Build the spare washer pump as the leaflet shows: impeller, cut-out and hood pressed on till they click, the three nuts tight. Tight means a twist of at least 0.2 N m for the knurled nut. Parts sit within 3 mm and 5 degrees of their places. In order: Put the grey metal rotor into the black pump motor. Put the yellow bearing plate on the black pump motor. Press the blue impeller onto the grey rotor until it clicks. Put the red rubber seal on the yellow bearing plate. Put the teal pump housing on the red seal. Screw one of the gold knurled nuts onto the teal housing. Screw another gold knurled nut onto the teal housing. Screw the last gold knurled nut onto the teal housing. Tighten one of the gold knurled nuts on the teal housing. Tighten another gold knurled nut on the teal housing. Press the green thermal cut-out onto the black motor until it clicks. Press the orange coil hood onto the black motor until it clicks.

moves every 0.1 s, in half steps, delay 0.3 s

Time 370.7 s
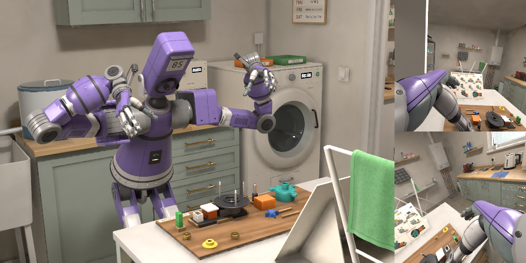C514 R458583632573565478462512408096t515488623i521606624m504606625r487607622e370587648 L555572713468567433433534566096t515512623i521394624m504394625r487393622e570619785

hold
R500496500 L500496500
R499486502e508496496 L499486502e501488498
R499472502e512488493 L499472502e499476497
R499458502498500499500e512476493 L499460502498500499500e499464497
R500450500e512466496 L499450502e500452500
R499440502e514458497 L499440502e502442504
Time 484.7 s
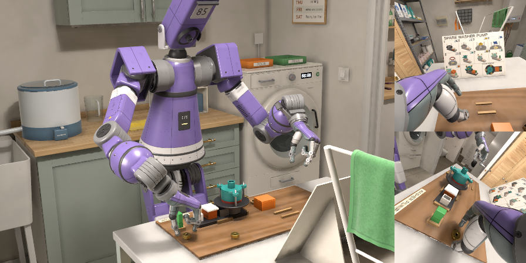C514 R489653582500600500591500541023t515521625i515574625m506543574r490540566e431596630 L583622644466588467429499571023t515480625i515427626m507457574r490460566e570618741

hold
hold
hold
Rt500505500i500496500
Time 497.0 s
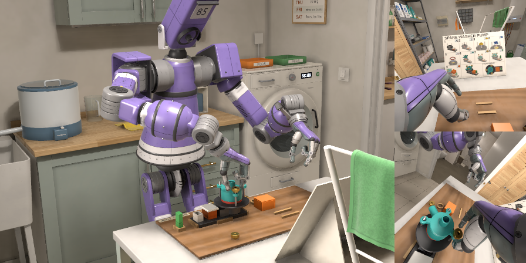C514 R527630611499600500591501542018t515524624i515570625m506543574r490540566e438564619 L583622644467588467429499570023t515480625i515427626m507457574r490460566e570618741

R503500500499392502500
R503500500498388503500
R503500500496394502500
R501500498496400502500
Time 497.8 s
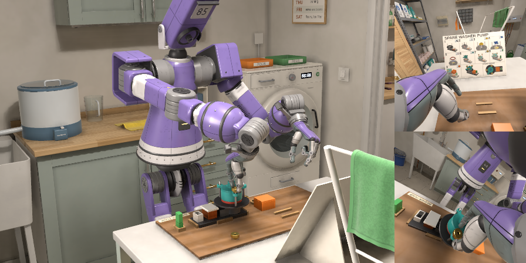C514 R527631611502600502466499594018t515524624i515570625m506543574r490540566e485569635 L583622644467588467429499570023t515480625i515427626m507457574r490460566e570618741

R501498496496492502500
R500498497497498500500
hold
hold
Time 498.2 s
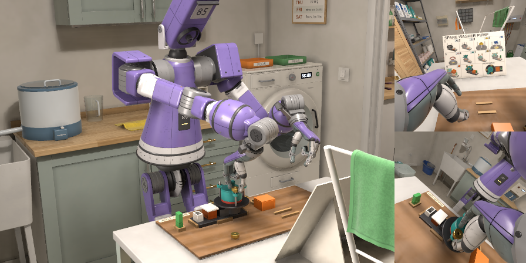C514 R527631612500600501437499578018t515524624i515570625m506543574r490540566e497571645 L583622644467588467429499570023t515480625i515427626m507457574r490460566e570618741

hold
hold
Rt500502500i500499500
Rt500505500i500495500e492498491
R501500498500502500500
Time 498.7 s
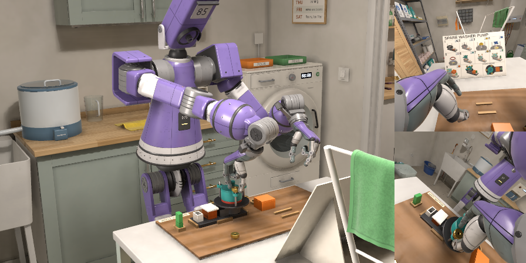C514 R527631612500600500436500577018t515524624i515570625m506543574r490540566e498571646 L583622644467588467429499570023t515480625i515427626m507457574r490460566e570618741

Rt500505500i500495500e475488470
R498500499500504500500t500499500i500495500
R500500500500504500500i500495500
R500498500500504500500t501503499i500498499
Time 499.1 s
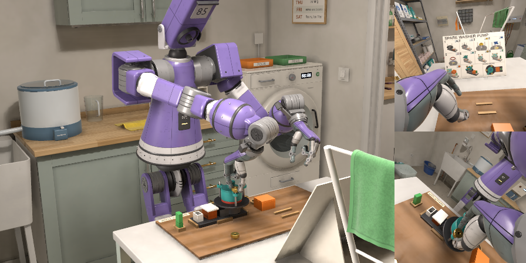C514 R527631612500600500437500578012t515527625i515566625m506543574r490540566e496570645 L583622644467588467429500570023t515480625i515427626m507457574r490460566e570618741

R500500500500508500500t501508498i501494498m500500499r500500499
R500500500501530498500t501512498i501490497m500500497r500500497e478498480
R500500500501556498500t501512497i501489497
R498500499500582500500m500500497r500500497
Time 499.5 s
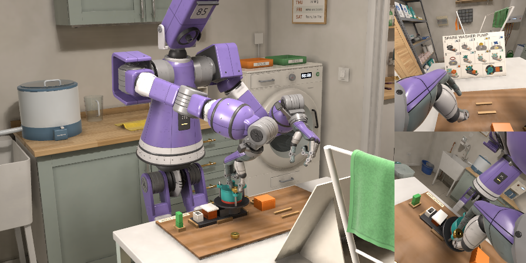C514 R527631611500600500439500579012t515527624i515565626m506543574r490540566e493569641 L583622644467588467429500570023t515480625i515427626m507457574r490460566e570618741

R497500500500600500500i502489497m500500497r500500497
R497500500501610498500m500500497
R497500500501614498500m500500497r500500497e355494439
R497500500501614498500
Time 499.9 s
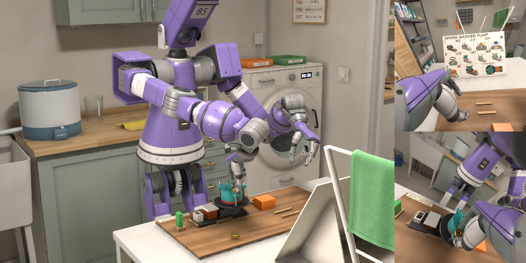C514 R527631611499600499477501597009t514529624i515564625m506543570r490540562e484568634 L583622644467588467429499570023t515480625i515427626m507457574r490460566e570618741

R497500500501612498500t503511498i501489497m500500497r500501497
R497500500500614497500e380480481
R497500500500610497500t504511498m500500497r500501498
R499500502500592497500
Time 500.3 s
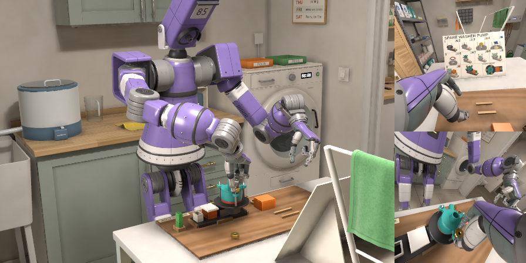C514 R527631612499600499544501590009t513529624i516564625m506543567r490540559e457567621 L583622644466588467429499570023t515480625i515427626m507457574r490460566e570618741

R499500502501578498500e458452498
R499500502501570498500t504510497m500501499r500501499
R499502502501566498500
R498502503500562500500e499460502
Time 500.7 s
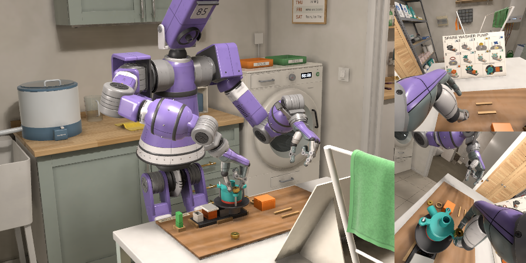C514 R527631612499600499595501530009t514530624i515565626m506543564r490541557e438562619 L583622644466588467429499570023t515480625i515427626m507457574r490460566e570618741

R498502503500556500500e492498501
R498502503500556500500e484536500
R499502502499574502500e487566500
R500502500499594502500
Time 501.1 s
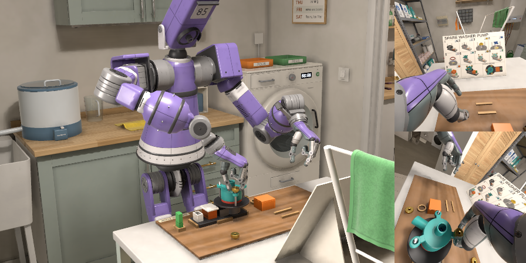C514 R527631612500600500600500490009t514530624i515565626m506544563r490542556e436551619 L583622644467588467429500570023t515480625i515427626m507457574r490460566e570618741

R500502500497610500500
R502502501497612500500
R502502501497614500500e586528507
R502502501499610502500
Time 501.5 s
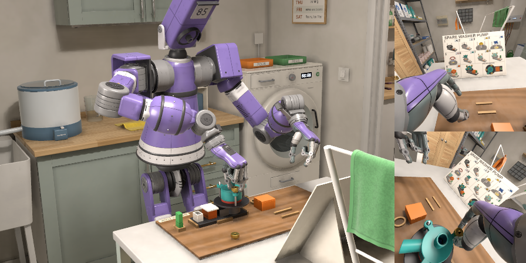C514 R527631612500600501582501443009t515531624i515566626m506544563r490542556e434561619 L583622644466588467429499570023t515480625i515427626m507457574r490460566e570618741

R502500501499610502500e602512516
R502500501500610503500
R502500501499612504500e600504528
R500502503499612504500e598482531
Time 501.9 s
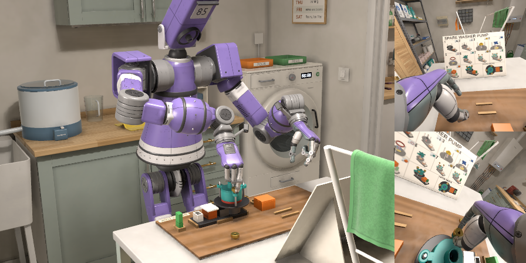C514 R527631612501600501509501400009t516531624i515565626m506544563r490542556e449567620 L583622644467588467429500570023t515480625i515427626m507457574r490460566e570618741

R500500500499612504500e591474533
R500500500500612503500t501509497r500501500e581482536
R500500500500598503500e564490532
R500498500499582502500e549494528
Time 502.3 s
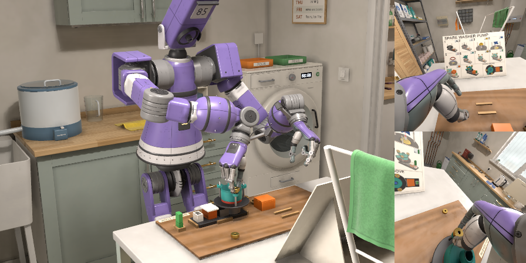C514 R527632612501600500445501417009t516530624i515565626m506544563r490542556e468568625 L583622644467588467429500570023t515480625i515427626m507457574r490460566e570618741

R500500500500550500500
R500498500500520500500
hold
hold
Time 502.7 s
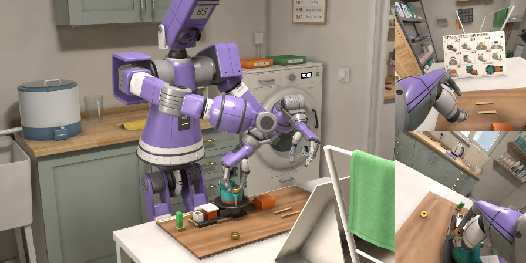C514 R527631612500600500403500477010t516529624i515564625m506544563r490543556e481565631 L583622644467588467429499570023t515480625i515427626m507457574r490460566e570618741

R500500500500498500500t500509498i501490497
R500500500500496500500t500504499i500496499
Rt500499500i500501500
R500498503500494500500t500499500
R499494502500484500500t500498500i500502500
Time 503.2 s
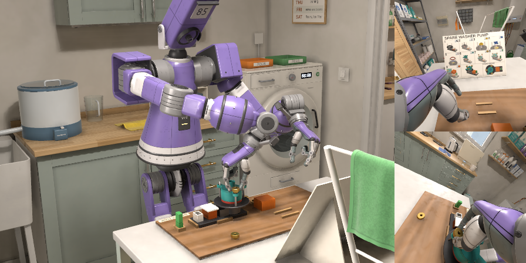C514 R527631612500600500402500481010t516529624i515564625m506544563r490543556e483566632 L583622644467588467429499570023t515480625i515427626m507457574r490460566e570618741

R500490500500470500500t500498500i500502500
R500490500498442499500t500497500i500503500e472472481
R500496500500414500500i500503500m500500502r500499502e460464473
R499498502500396500500m500499506r500499505
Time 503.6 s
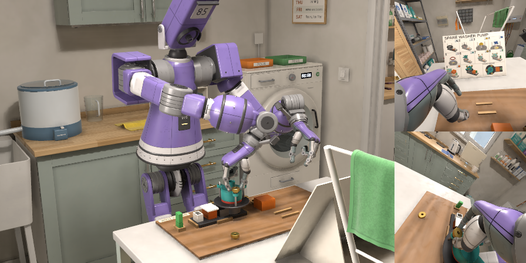C514 R527631612500600500403500475013t516528624i515566626m506544563r490543556e482565631 L583622644467588467429499570023t515480625i515427626m507457574r490460566e570618741

R499502502500394500500t500499500m500500506r500499505
R499500502500392500500m500500506r500499505e433464472
R500500500500392500500m500500505r500499505
R500498500500394500500m500499504r500499504e421466478
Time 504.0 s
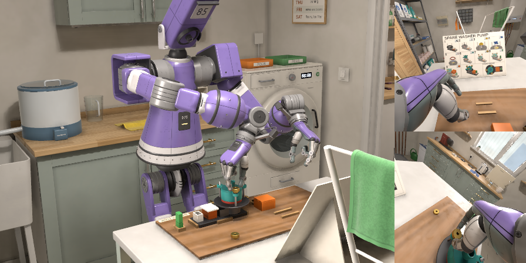C514 R527630612500600500429500430017t515525624i515570626m506544565r490542558e474559627 L583622644466588467429499570023t515480625i515427626m507457574r490460566e570618741

R499500502500394500500m500500502r500499503
R497500500501392498500m500500502e411476483
R497500500503392500500
R498500499503392500500e423480495
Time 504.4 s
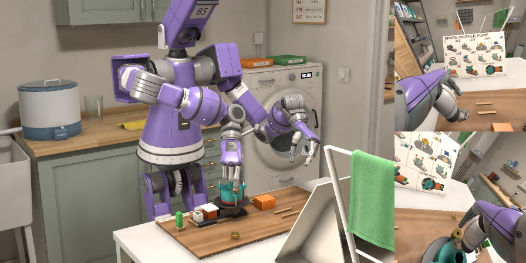C514 R527630612500600499488499401017t515525624i515570626m506544572r490541564e460552621 L583622644467588467429500570023t515480625i515427626m507457574r490460566e570618741

R500498497501396498500
R500500497501418498500
R500500497501440498500e492470504
R501500498501452498500
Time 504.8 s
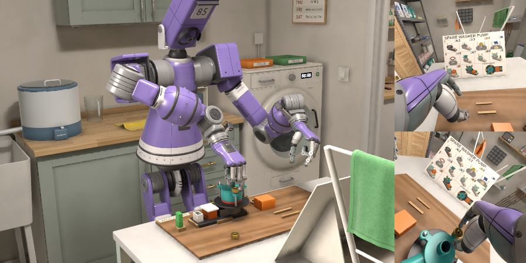C514 R527630612499600500567501426017t515525624i515570626m506543574r490540566e443548619 L583622644467588467429499570023t515480625i515427626m507457574r490460566e570618741

R501498498501454498500
R500498497500458500500e521470506
R502498494498462499500e500504500
R501502498500462500500
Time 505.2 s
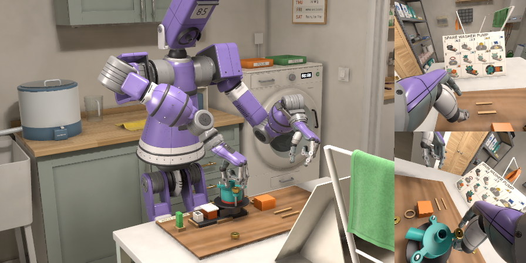C514 R526630612500600500593500463017t515525624i515570626m506543574r490540566e440542620 L583622644467588467429499570023t515480625i515427626m507457574r490460566e570618741

R500500500500462500500e465570490
R497502500500462500500
R498500499500462500500e478570495
R500500500500446500500e492582497
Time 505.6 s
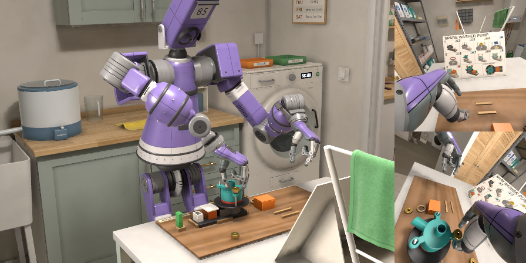C514 R527630612500600499600500491017t515525624i515570626m506543574r490540566e441542620 L583622644467588467429500570023t515480625i515427626m507457574r490460566e570618741

R500502500500422500500e517588501
R500502497500404500500
R501498498500394500500
R503500500500392500500
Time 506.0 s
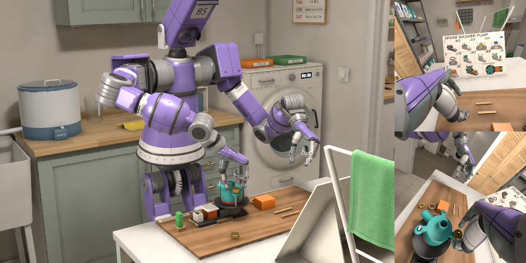C514 R527630612500600500597500524017t515525624i515570626m506543574r490540566e436557619 L583622644467588467429499570023t515480625i515427626m507457574r490460566e570618741

R503500500500392500500e622508523
R503500500499390502500
R503498500496392502500
R503500500496392502500
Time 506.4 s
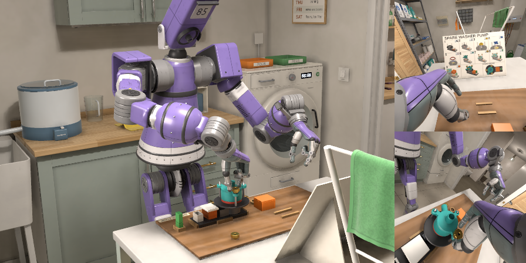C514 R526630611501600500559499581017t515524624i515570626m506543574r490540566e450568620 L583622644467588467429500570023t515480625i515427626m507457574r490460566e570618741

R501498498496392502500
R503500500496406502500
R501504498495432503500
R500506497495458503500
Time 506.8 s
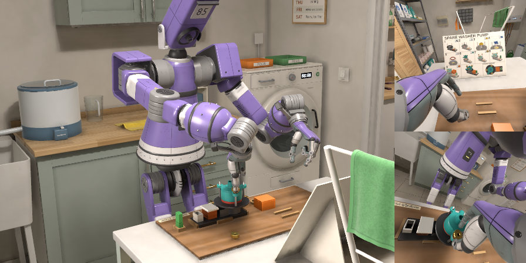C514 R527630612502600501487499599017t515524624i515570626m506543574r490540566e476568629 L583622644467588467429499570023t515480625i515427626m507457574r490460566e570618741

R500502497496478502500
hold
hold
hold
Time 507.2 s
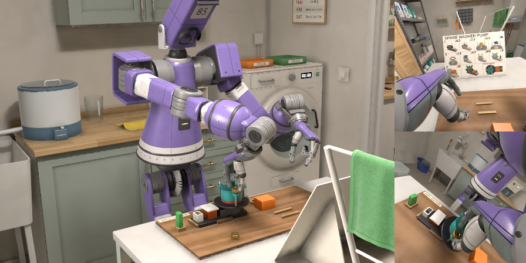C514 R527631612501600501440500580017t515524624i515570626m506543574r490540566e491569639 L583622644467588467429499570023t515480625i515427626m507457574r490460566e570618741

R501500498
hold
hold
hold
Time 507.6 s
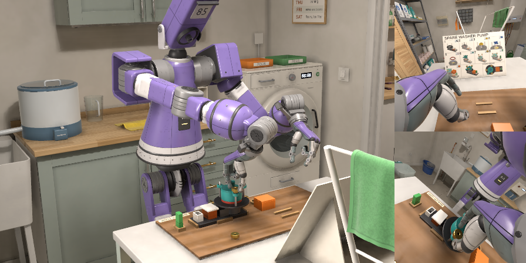C514 R527631612501600500438500578017t515524624i515570626m506543574r490540566e491569639 L583622644467588467429499570023t515480625i515427626m507457574r490460566e570618741

R500500500500502500500t500504501i500494500
R501502498e518504516
R501502498500504500500t500504500i500494500
Rt499506500i500494500
R500500500499504502500t500502499i500497499
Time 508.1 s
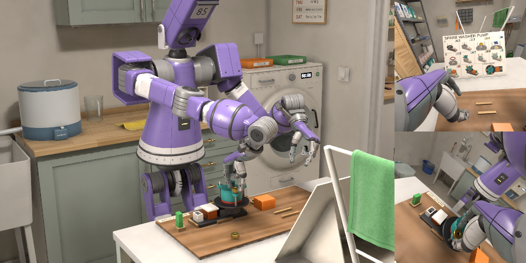C514 R527631612501600500438500579014t515526625i515568626m506543574r490540566e492569640 L583622644467588467429499570023t515480625i515427626m507457574r490460566e570618741

R500500500500504500500t500506498i501493498m500500499r500500499
R500500500500504500500t501510497i502489496m500500497r500500497
R500500500500508500500t501513496i502488496
R500500500500530500500t501512497m500500497r500500497e471494472
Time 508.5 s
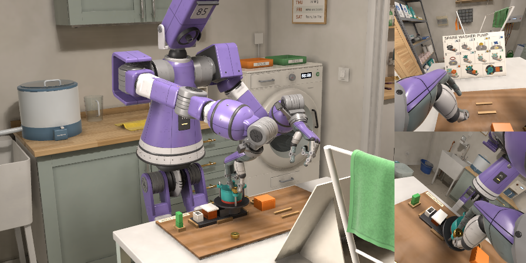C514 R527631611500600500440500580011t515528625i515565626m506543574r490540566e494570642 L583622644467588467429499570023t515480625i515427626m507457574r490460566e570618741

R498500499500556500500m500500497r500500497
R498500499500582500500m500500497
R498500499501598498500t502511497m500500497r500500497
R498500499501610498500
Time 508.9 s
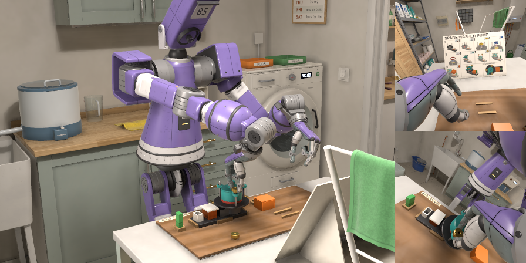C514 R527632611500600500452500588010t515529624i516564625m506543571r490540562e492569640 L583622644467588467429500570023t515480625i515427626m507457574r490460566e570618741

R497498500501612498500t503511497i501488497m500500497r500501497e358500444
R497498500501614498500
R497498500501612498500m500500497r500501498e369490473
R497500500500610497500
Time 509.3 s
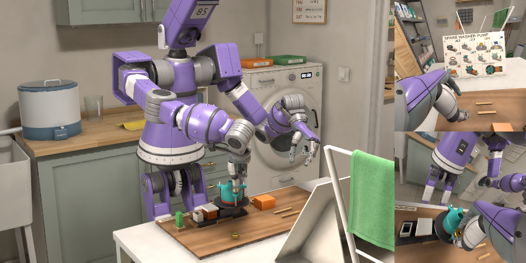C514 R527632611499600499518501598009t514529624i516564625m506543567r490540559e470569626 L583622644466588467429499570023t515480625i515427626m507457574r490460566e570618741

R497500500500610497500e401470490
R499500502501598496500m500501498r500501499
R499500502501580498500
R499500502501570498500
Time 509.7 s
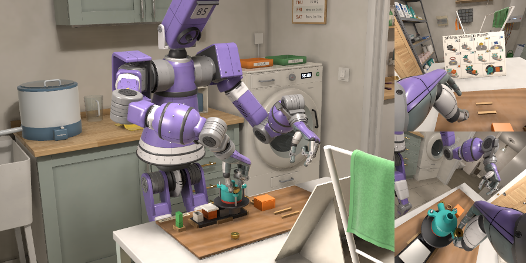C514 R527632612499600499582502557009t515530624i515565626m507544564r490541557e445567620 L583622644466588467429499570023t515480625i515427626m507457574r490460566e570618741

R499500502500568500500
R499500502498566499500
R499500502500562500500
R498500503500568500500
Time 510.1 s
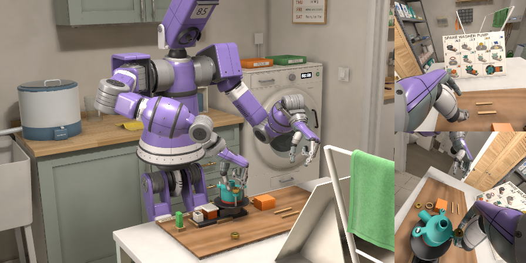C514 R527632612499600500600501504010t515530624i515565626m507544562r490542556e434559619 L583622644466588467429499570023t515480625i515427626m507457574r490460566e570618741

R499500502500584500500
R500502500498596499500
R502502501497604500500e554532499
R502500501497610500500
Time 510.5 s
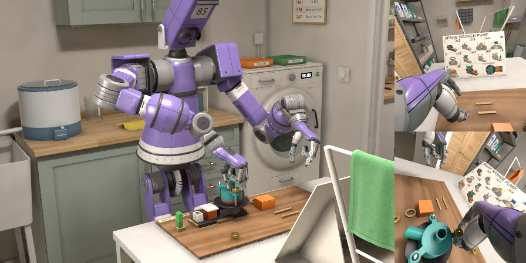C514 R527631612499600501594501465010t515530624i515565626m507544562r490542556e434556619 L583622644467588467429499570023t515480625i515427626m507457574r490460566e570618741

R502500501499610502500e589524507
R502500501499612502500
R502500501499610502500e596524520
R502500501499610502500
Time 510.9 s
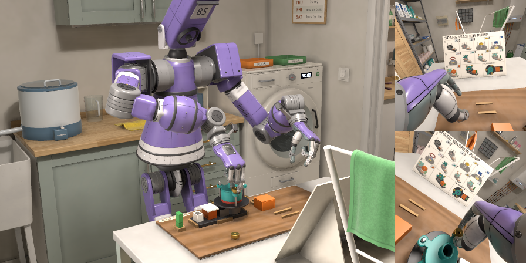C514 R527632612500600501548500413009t516530624i515565626m507544562r490542556e443562619 L583622644467588467429499570023t515480625i515427626m507457574r490460566e570618741

R502500501499612502500e595504529
R500500500500610503500e589488532
R500498500500612503500e582492534
R500500500500608503500e574490535
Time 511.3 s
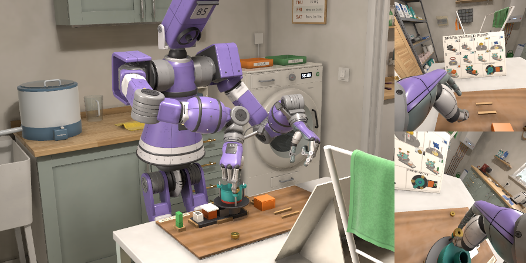C514 R527632612501600500464501407010t516530624i515565626m507544562r490542556e461568622 L583622644467588467429500570023t515480625i515427626m507457574r490460566e570618741

R502500501499594502500e559492531
R502498501497572500500e541492525
R500500500500542500500
R500498500
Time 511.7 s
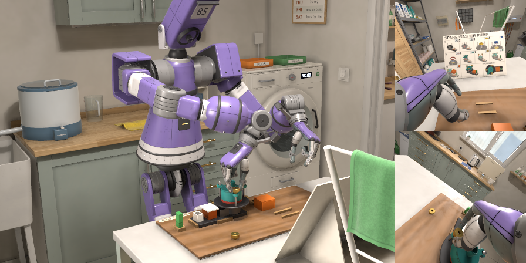C514 R527632611500600500410500457010t516529624i515564626m507544562r490542556e477566629 L583622644467588467429499570023t515480625i515427626m507457574r490460566e570618741

hold
hold
Rt501510498m500501500r500501500
R500500500500498500500t501505499i501494498
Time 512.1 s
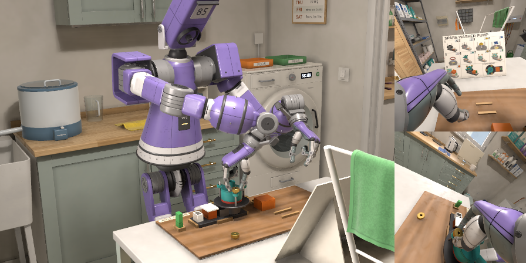C514 R527632612500600500402500482010t516529624i515564626m507544562r490542556e483565632 L583622644467588467429500570023t515480625i515427626m507457574r490460566e570618741

R500500500500496500500t500500499i500501500m500499500r500499500
Rt500499500m500499500r500499500
R500498500500494500500t500498500i500502500
R500494500500486500500t500498500i500502500
R500490500500470500500t500497500i500503500
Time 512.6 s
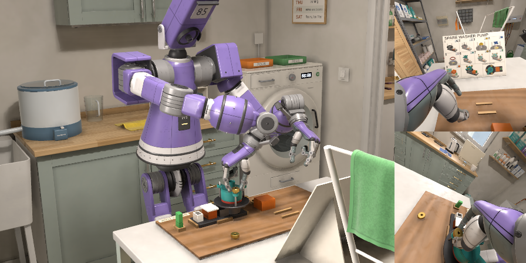C514 R527632612500600500402500480011t516529624i515565626m507545562r490543556e483565632 L583622644467588467429500570023t515480625i515427626m507457574r490460566e570618741

R500490500498440499500i500503500m500500501
R502496501500414500500m500499506r500499505e457466474
R499500502500394500500t499499500m500499508
R499500502500388500500m500500508r500499505
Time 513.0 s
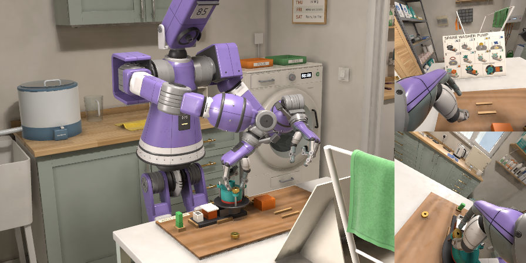C514 R527630611500600500406500466016t516526624i515568626m507544562r490542556e481564631 L583622644467588467429499570023t515480625i515427626m507457574r490460566e570618741

R499500502500386500500m500500506r500499506e430462470
R500500500500388500500m500500502
R499500502500388500500m500500502e416466477
R499500502500386500500
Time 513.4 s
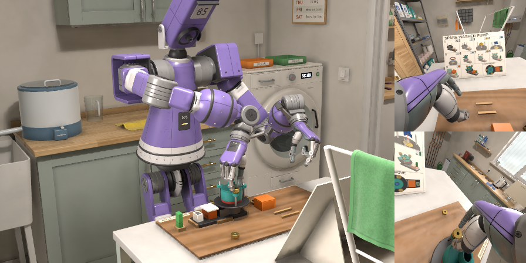C514 R527630612500600500455500411017t515524624i515570626m507543571r490541561e471557625 L583622644466588467429499570023t515480625i515427626m507457574r490460566e570618741

R497498500501386498500m500501502e404476486
R498500499503386500500
R498500499501384498500e426474497
R498500499501390498500
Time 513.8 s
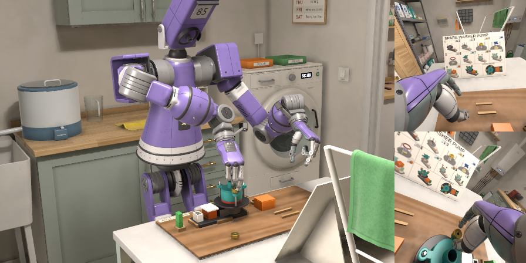C514 R527630612500600499532499405017t515524624i515570626m507543573r490540566e454551620 L583622644466588467429500570023t515480625i515427626m507457574r490460566e570618741

R500498497501418498500
R502498497501444498500
R502500497501460498500
R501500496500464500500e522468507
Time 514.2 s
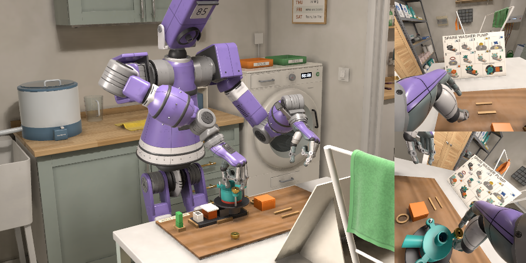C514 R526630612499600500590500456018t515524624i515570626m507544574r490540566e440545619 L583622644467588467429499570023t515480625i515427626m507457574r490460566e570618741

R501498496500464500500e506494502
R502498497500462500500
R500502500500452500500e457586487
R498502499500442500500e460608489
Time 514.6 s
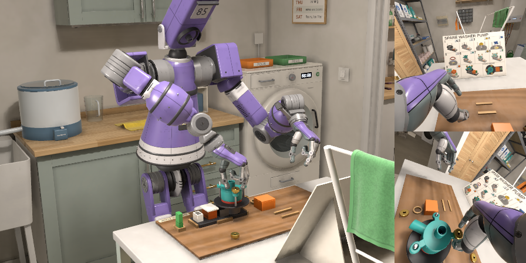C514 R527630612500600500598500481018t515524624i515570626m507544574r490540566e443538621 L583622644467588467429499570023t515480625i515427626m507457574r490460566e570618741

R497500498500436500500e481602495
R498498499500424500500e512592501
R500502500500406500500
R501500498500390500500
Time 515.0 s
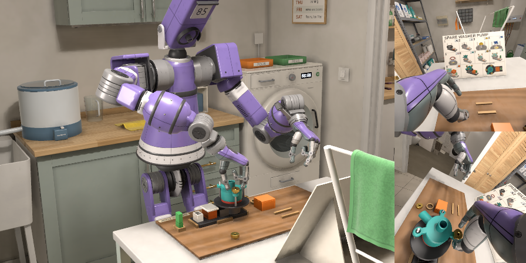C514 R527630612500600500598500519018t515524624i515570626m507544574r490540566e437552619 L583622644467588467429499570023t515480625i515427626m507457574r490460566e570618741

R503500500500384500500
R503500500500384500500e631508524
R503500500499382502500
R503498500497386500500
